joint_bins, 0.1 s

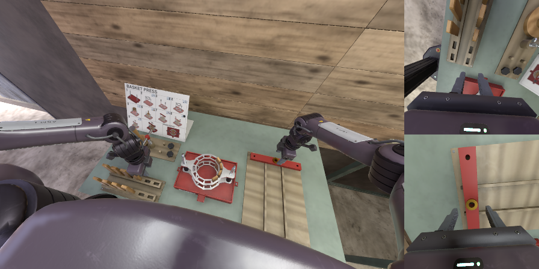R joints 75 28 -114 49 -58 9 26, 576 -293 85, 0 0 -100, -100 -1 0, 66. L joints 91 82 -122 127 -64 -18 52, 298 318 178, 0 -1 -100, 98 19 0, 30. Torso joints 858. Base. Camera 126 20 793, 56 15 -82, 26 -97 0

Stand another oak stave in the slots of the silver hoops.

128 128 128 127 128 128 128 152 127 140 130 122 128 131 102 69 128 128 128 128
